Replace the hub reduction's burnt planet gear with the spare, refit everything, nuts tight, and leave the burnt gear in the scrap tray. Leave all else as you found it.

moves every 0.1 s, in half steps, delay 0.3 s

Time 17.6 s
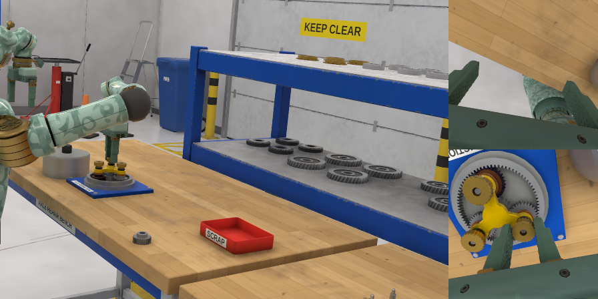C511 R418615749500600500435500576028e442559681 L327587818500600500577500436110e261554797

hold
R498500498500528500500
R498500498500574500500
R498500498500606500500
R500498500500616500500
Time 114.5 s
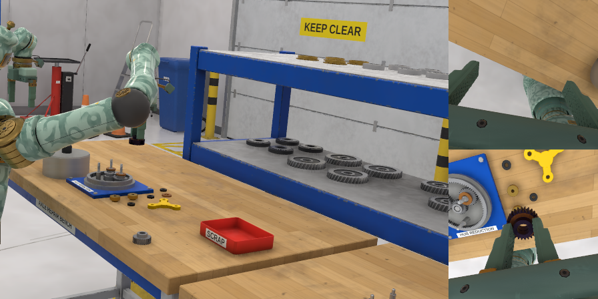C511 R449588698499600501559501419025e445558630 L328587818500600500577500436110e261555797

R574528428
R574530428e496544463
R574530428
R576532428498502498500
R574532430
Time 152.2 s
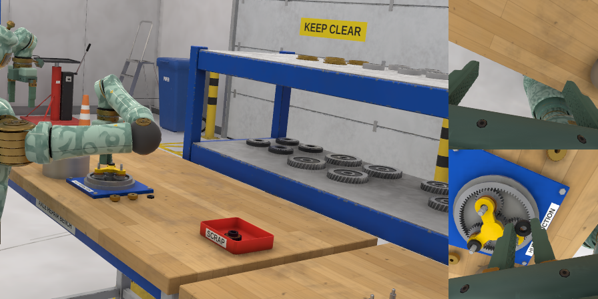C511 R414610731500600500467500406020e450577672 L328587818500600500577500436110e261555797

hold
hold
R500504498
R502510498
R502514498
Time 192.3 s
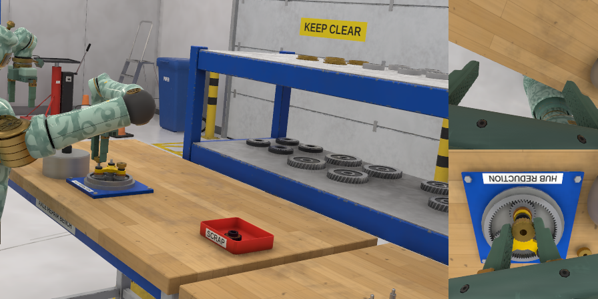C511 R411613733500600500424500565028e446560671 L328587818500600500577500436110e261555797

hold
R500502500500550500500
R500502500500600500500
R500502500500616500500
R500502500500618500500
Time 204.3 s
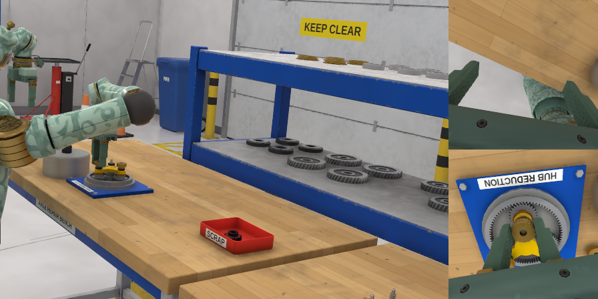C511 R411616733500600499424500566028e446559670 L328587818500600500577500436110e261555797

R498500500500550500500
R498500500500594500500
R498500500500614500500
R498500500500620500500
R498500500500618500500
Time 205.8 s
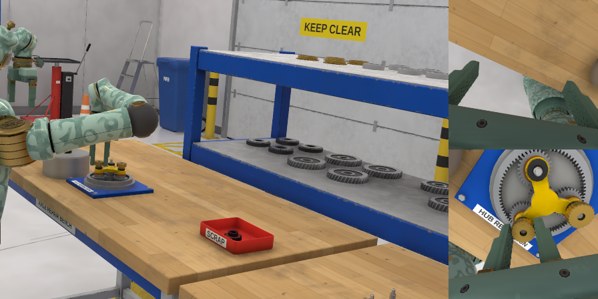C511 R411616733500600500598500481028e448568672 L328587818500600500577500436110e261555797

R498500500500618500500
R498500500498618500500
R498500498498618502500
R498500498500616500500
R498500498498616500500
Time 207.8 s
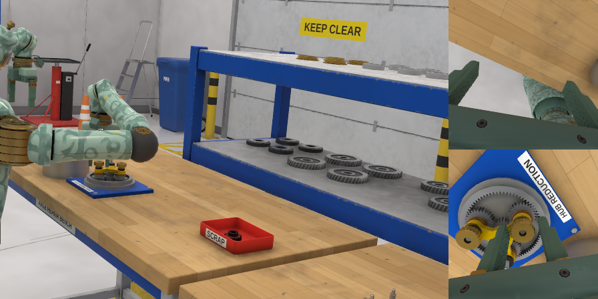C511 R411616733500600500402500481038e449585677 L328587818500600500577500436110e261555797

R500498500502388500500
R500498500502386500500
R498498498502384500500
R498498498502384500500e501482494
R500498500502386500500
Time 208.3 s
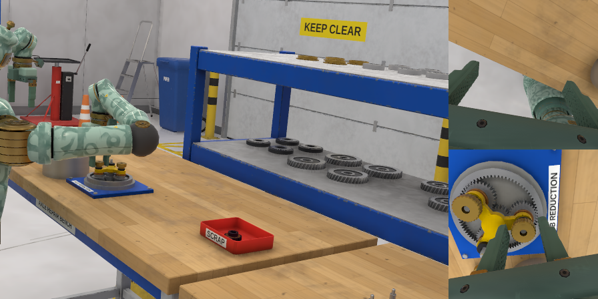C511 R412616733500600500446500416038e449579675 L328587818500600500577500436110e261555797

R500498500500384500500
R498498498500384500500
R498498498502384500500
R500498500502384500500
R500498500502386500500
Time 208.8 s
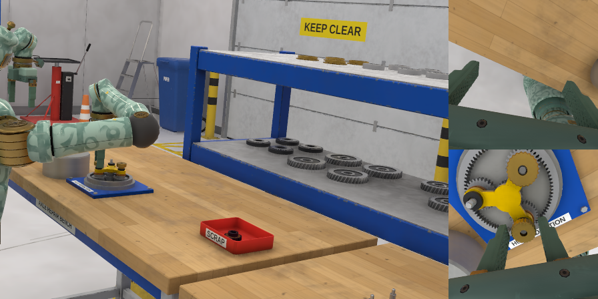C511 R411616733500600500551500414038e449573673 L328587818500600500577500436110e261555797

R500498500502384500500
R498498498500384500500
R498500498500384500500
R500500500502384500500
R500498500502384500500
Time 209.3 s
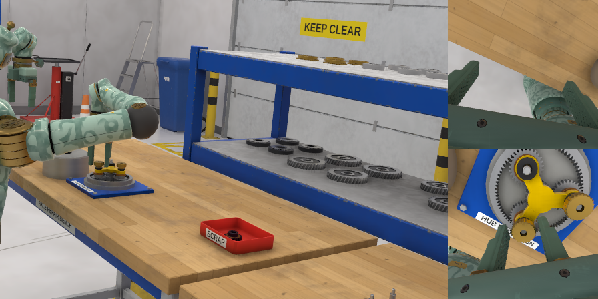C511 R411616733500600500598500519038e448567672 L328587818500600500577500436110e261555797

R500498498500392500462
R498498498500432500500
hold
hold
R498500500500508500500
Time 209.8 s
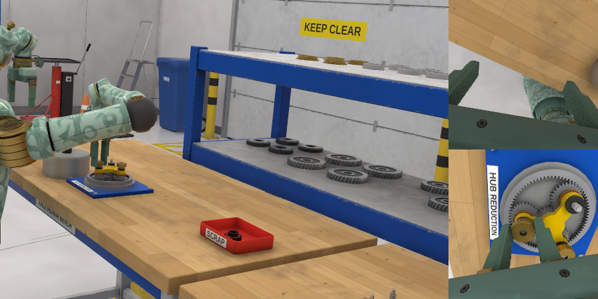C511 R411616733500600500551500586028e447564671 L328587818500600500577500436110e261555797

R498500500500544500500
R498500500500584500500
R498500500500602500500
R498500498500606500500
R498500498500606500500
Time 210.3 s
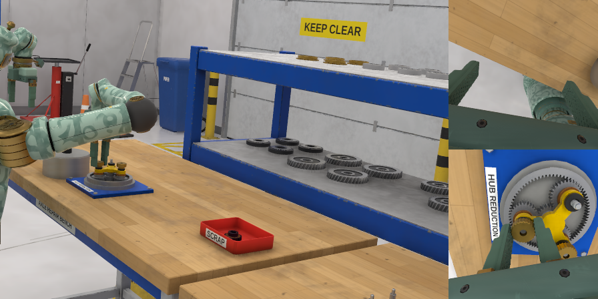C511 R411616733500600500581500558028e448565671 L328587818500600500577500436110e261555797

R498500498500608500500
R498500498498606500500
R498500498498606500500
R498500500500606500500
R498500500500608500500
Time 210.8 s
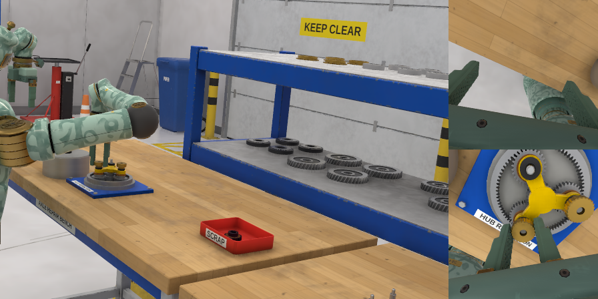C511 R411616733500600500596500472028e448569672 L328587818500600500577500436110e261555797

R498500498500606500500
R498500498498606500500
R498500498498606502500
R498500498498606502500e501530508
R498500500498604500500
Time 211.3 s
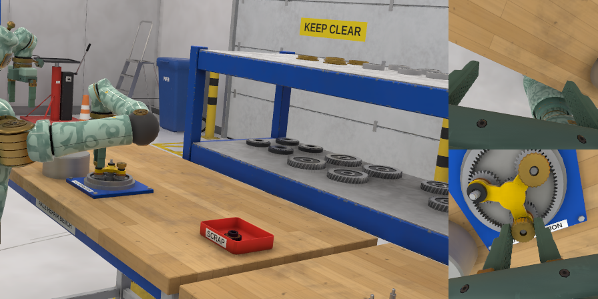C511 R412616733500600500518500402028e449574673 L328587818500600500577500436110e261555797

R498500500498604500500
R498500500498604500500
R498500498500598500500
R500500498500560500500
R500500498500524502500
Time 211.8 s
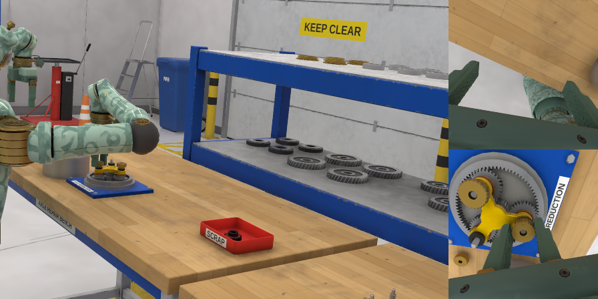C511 R411616733500600500434500425029e449580675 L328587818500600500577500436110e261555797

hold
hold
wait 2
R500500498498524500500
R500500498498544500500
R498500500500552500500
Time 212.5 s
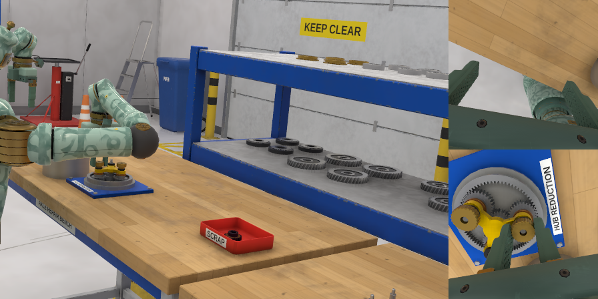C511 R412616733500600501417500445028e449582676 L328587818500600500577500436110e261555797

R498500500500548500500
R498500498500532500500
hold
hold
R498500498498502500512
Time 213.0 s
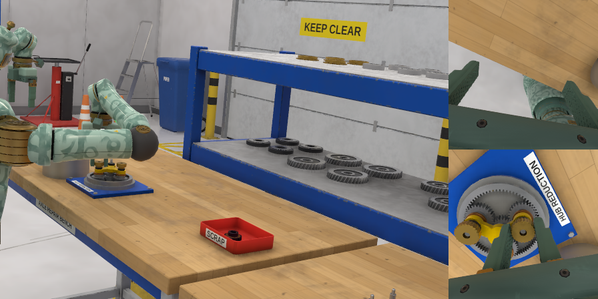C511 R412616733500600501402500480029e449585676 L328587818500600500577500436110e261555797

hold
R498500500500500500500
R500500500
R500496500500496500500
R500478500500472500500
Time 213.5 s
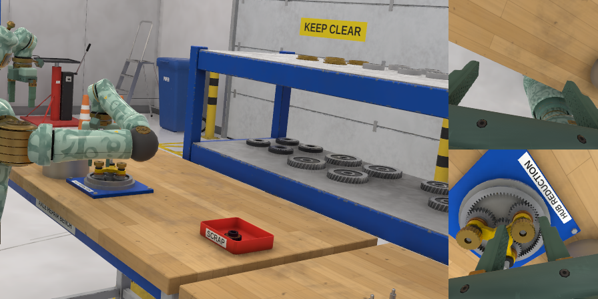C511 R411616733500600500402500481040e449585677 L328587818500600500577500436110e261555797

R500458502502446500500
R500448516502422500500
R500450534500406500500
R501476563500398500500
R501506583502396500500
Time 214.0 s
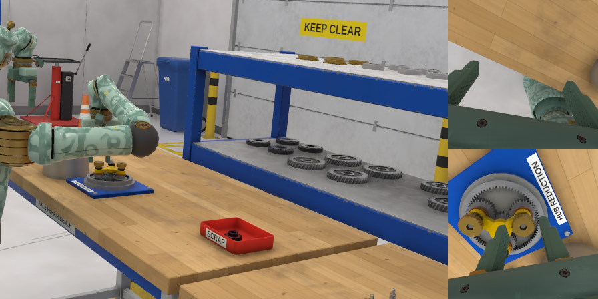C511 R412609735500600500416500446040e448577677 L328587818500600500577500436110e261555797

R502528589502396500500
R503540587502396500500
R503548585502398500500
R501552583504398500500
R502554577504396500500
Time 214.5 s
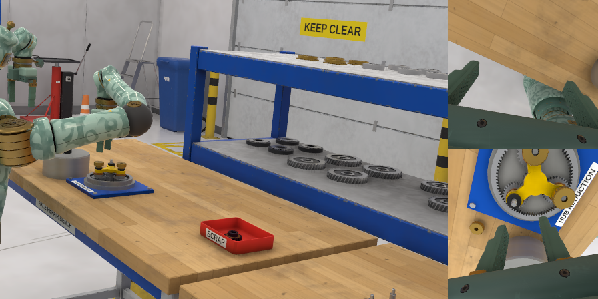C511 R412610756499600499499499400040e440569691 L328587818500600500577500436110e261555797

R503552569504396498500
R501544550502396498500
R501534532502402500500
R500518516502440500500
R500504504502480500500
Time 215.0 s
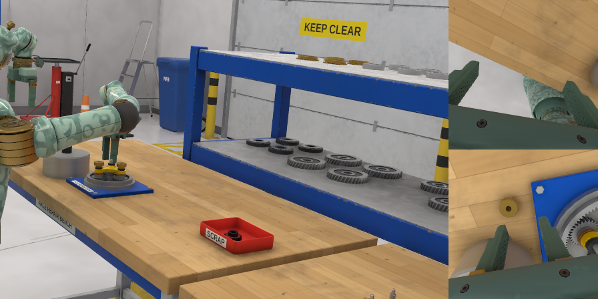C511 R413624776500600499583500444040e429572706 L328587818500600500577500436110e261555797

hold
hold
R500514498e504516500
R500528498
R498528498
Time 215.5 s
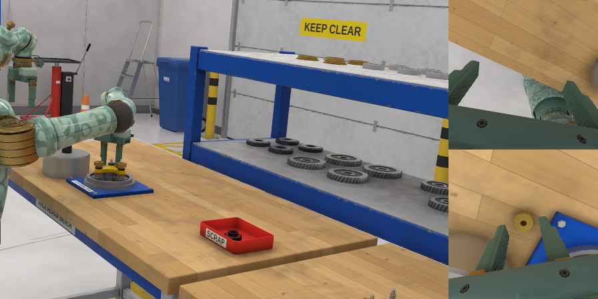C511 R413626778499600500595501468040e427573707 L328587818500600500577500436110e261555797

R498518498
R498510498
R500502500500500500460
hold
hold
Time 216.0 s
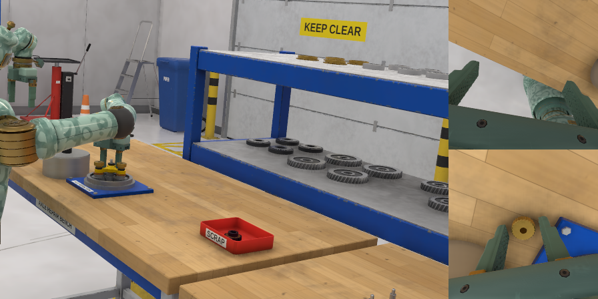C511 R413632778499600500595500468040e428577707 L328587818500600500577500436110e261555797

hold
R498496498500494498500
R500486496500466500500
R501472494502436500500
R502460482502416500500
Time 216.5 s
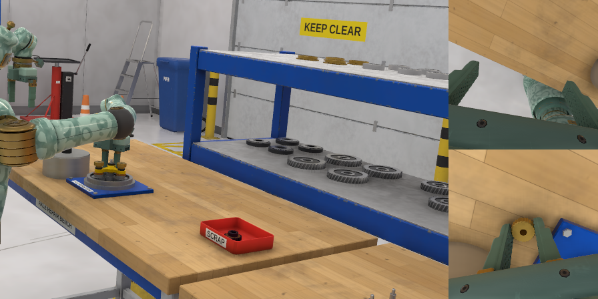C511 R413632778500600500595500470028e428577707 L328587818500600500577500436110e261555797

R503452468500402500500
R507452458500400500500
R507452453500400500500
R510456447498400500500
R508458445498400500500
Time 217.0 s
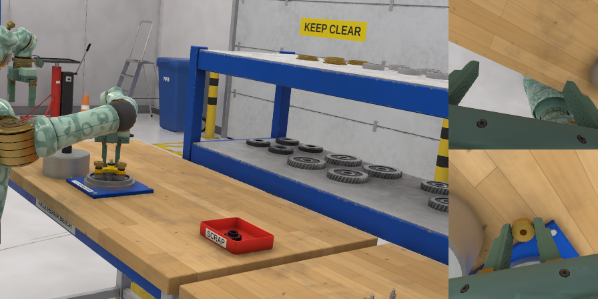C511 R414622772500600500588500548028e432568702 L328587818500600500577500436110e261555797

R508462443500400502500
R510466443500400502500
R510472449500400500500
R507480456498400500500
R504492466498398498500
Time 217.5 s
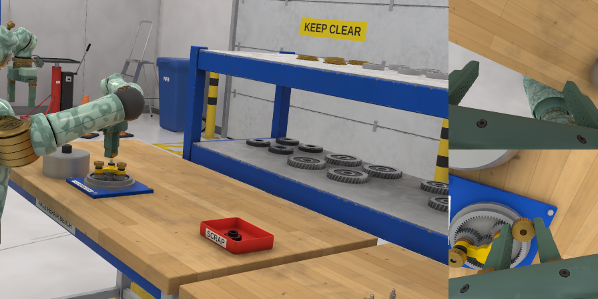C511 R417611756500600500511500599028e438558687 L328587818500600500577500436110e261555797

R503500476500404500500
R501502488500442500500
hold
R500500500500498500500
R500498500
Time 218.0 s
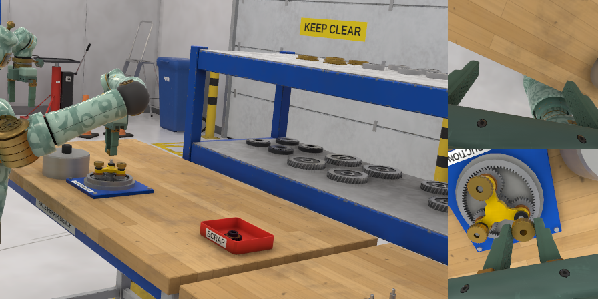C511 R418609749500600500436500577028e441555680 L328587818500600500577500436110e261555797

R500498498500500500500
hold
R498504500
R498510502
R500514500
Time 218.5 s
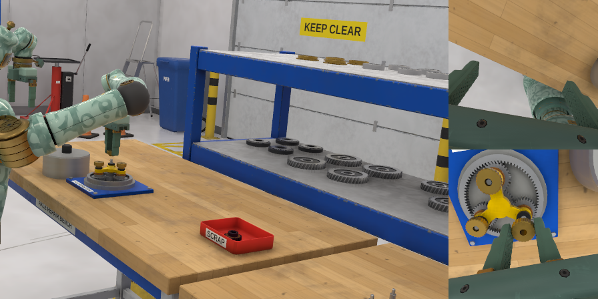C511 R418610748500600500433500574028e441555680 L328587818500600500577500436110e261555797

R500514498
R498516498
R498518500
hold
R498502500
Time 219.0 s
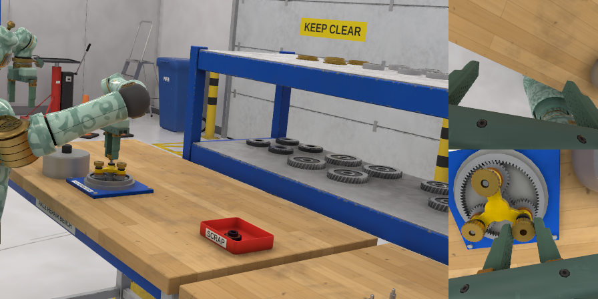C511 R418614749500600500433500574028e441557681 L328587818500600500577500436110e261555797

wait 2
R500504500500550500500
R500504500500600500500e506518503
R500504500500614500500
R500504500500618500500
R500504500500618500500
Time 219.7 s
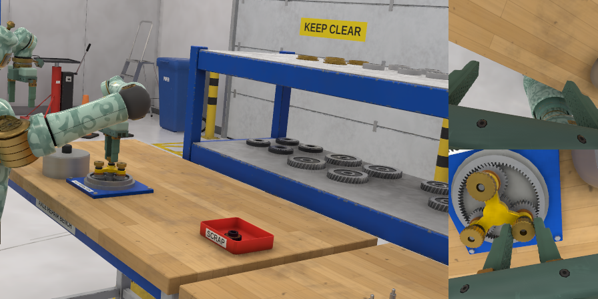C511 R418615749500600500464500593028e442559681 L327587818500600500577500436110e261555797

R500504500500618500500
R500504500500620500500
R500504498500620500500
R498504498500620502500
R498504498498618502500
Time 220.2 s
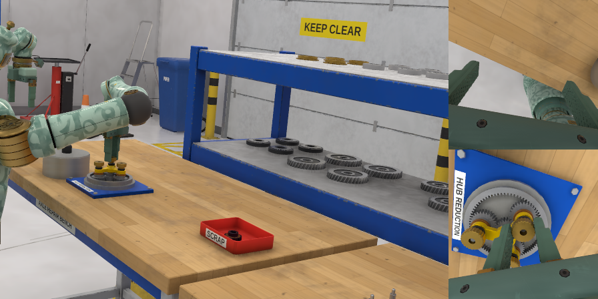C511 R418615749500600500559500581028e443563682 L327587818500600500577500436110e261555797

R498504498498618502500
R498504498500618502500
R498504498500618502500
R498504498498618502500e506528503
R498504498498618502500
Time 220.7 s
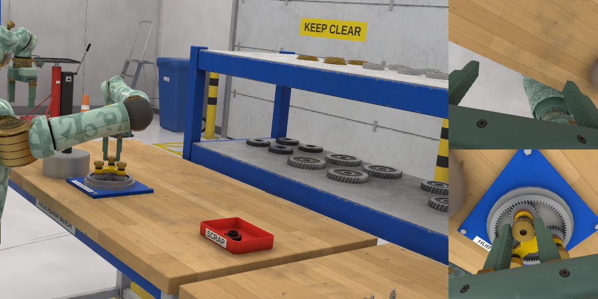C511 R418615749500600500598500481028e444567682 L328587818500600500577500436110e261555797

R496504498500620502500
R496504498500620500500
R496504498498620502500
R496504498498618502500
R496504500498616502500
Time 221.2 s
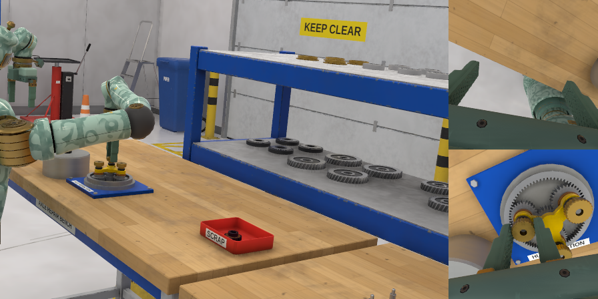C511 R419615749500600501525501403028e445572683 L328587818500600500577500436110e261555797

R498506500498618502500
R498506500498620502500
R498506500498618500500e499536508
R498506500500610500500
R498506500500568502500
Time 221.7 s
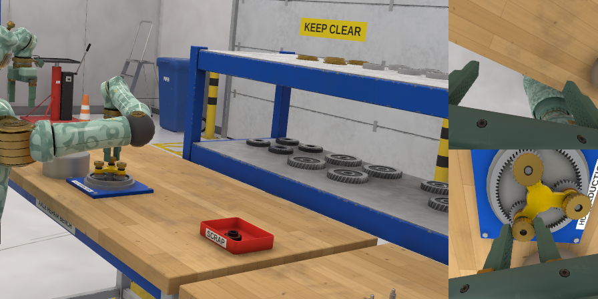C511 R419615749501600500417501444028e445578685 L327587818500600500577500436110e261555797

R498506500500524502510
hold
hold
hold
R498496498500492500500
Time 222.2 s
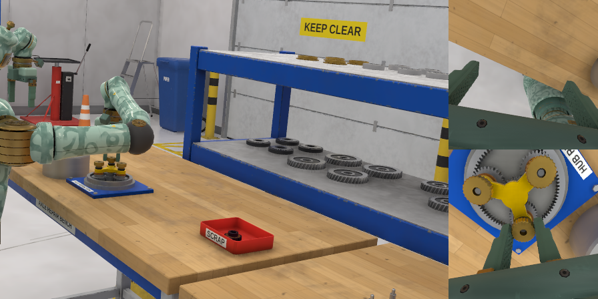C511 R418615749500600500400500493038e445583686 L327587818500600500577500436110e261555797

R500498498500452500500
R500498500502406500500
R500498500502386500500
R498498500502384500500
R500498500500384500500
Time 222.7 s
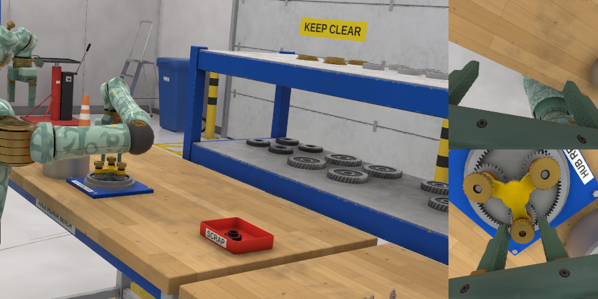C511 R418615749500600500410500457038e445580685 L328587818500600500577500436110e261555797

R500498498500384500500
R498498498502382500500
R498498498502384500500
R500498500502384500500
R500498500500384500500
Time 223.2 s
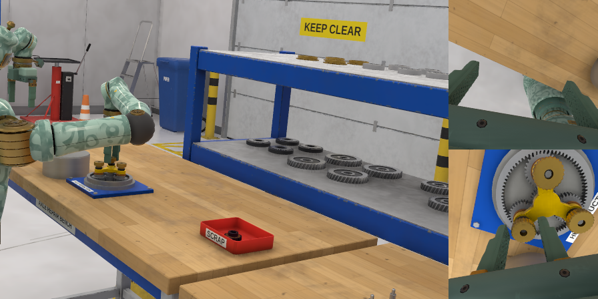C511 R418615749500600500499500400038e445573683 L328587818500600500577500436110e261555797

R500498500500382500500
R500498500502382500500
R500498498502382500500
R498500498500384500500
R498500500500384500500
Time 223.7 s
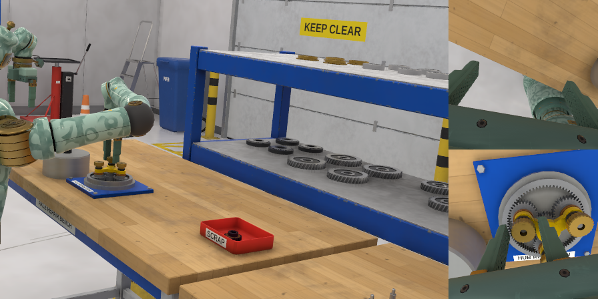C511 R418615749500600500589500455038e444567682 L328587818500600500577500436110e261555797

R500498500502382500500
R500498498502382500500
R500498498500384500500
R498498500500384500500
R498498500500384500500
